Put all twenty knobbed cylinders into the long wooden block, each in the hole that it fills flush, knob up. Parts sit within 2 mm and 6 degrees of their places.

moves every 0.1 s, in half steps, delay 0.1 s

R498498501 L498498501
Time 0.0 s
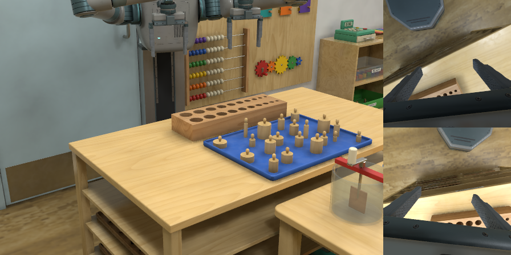C522 R477614746500600500596500529128e393558739 L560615786500600500596500529128e626561838

B500502497
B499505490
R499498503 L499498503 B499511481
B499517472
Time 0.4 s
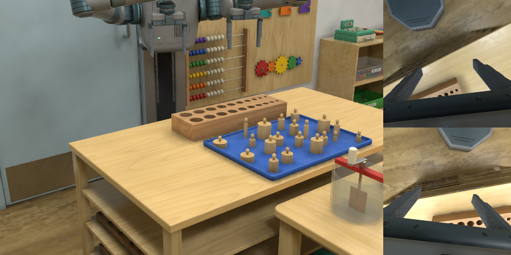C522 R476614746500600500596500527128e392558740 L560615784500600500596500527128e626561836

B499522462
B498527454
B498532446
B498535439
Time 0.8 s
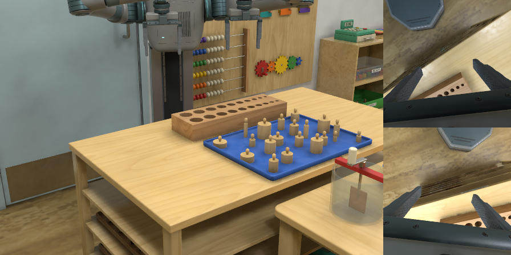C522 R468614750500600500599500513128e385558757 L557615776500600500599500513128e631561816

B498538433
B498542428
B498544423
B499546421
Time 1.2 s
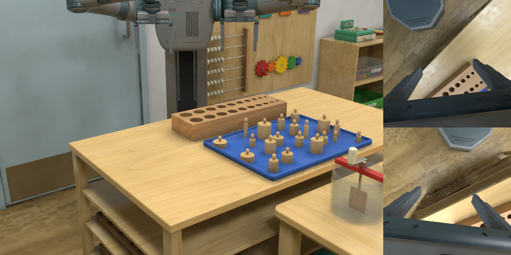C522 R460614757500600500600500494128e379558776 L552615766500600500600500495128e631561795

B499547420
B498547419
B498546420
B499545422
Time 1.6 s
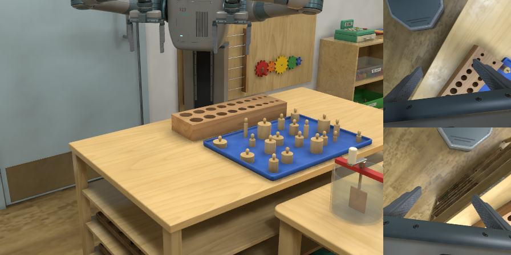C522 R451614767500600500595500470128e377558805 L542615754500600500596500470128e626561763

B499543425
B498540429
B498537435
B498534442
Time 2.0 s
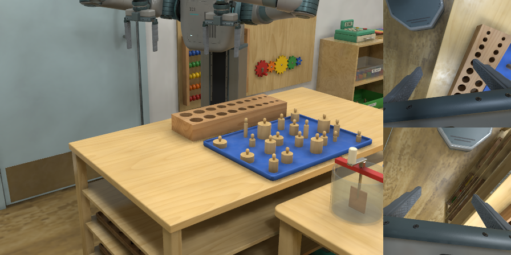C522 R444614779500600500587500450128e381558832 L530615745500600500587500450128e615561735

B498530449
B499525456
B499520465
B499514475
